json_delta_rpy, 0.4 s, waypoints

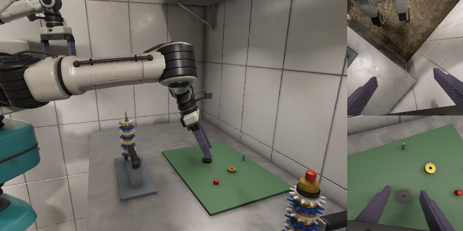R 496 -517 907, 11 -41 -91, -97 -25 0, 67. L 427 107 1200, 0 0 -100, 0 100 0, 128. Base. Camera -247 -697 1272, 88 38 -29, 39 -92 -1

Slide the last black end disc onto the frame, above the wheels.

{"right": {"position": {"x": 0.0, "y": 0.0, "z": -28.0}, "rotation": {"roll": 0.0, "pitch": 0.1, "yaw": 0.0}, "grip": 0.37}, "left": {"position": {"x": -0.6, "y": 0.9, "z": 0.1}}}
